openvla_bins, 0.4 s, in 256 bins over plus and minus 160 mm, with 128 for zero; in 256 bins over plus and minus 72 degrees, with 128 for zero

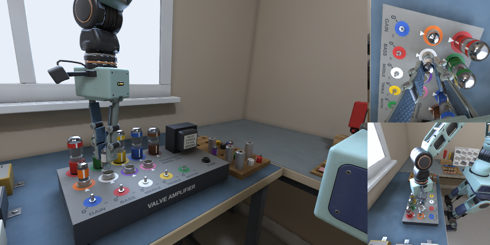R -176 64 430, -4 97 23, -92 -13 38, 19. Base. Camera 297, 5 -97 -24

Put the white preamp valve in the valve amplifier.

128 130 128 128 128 128 16 128 128 128
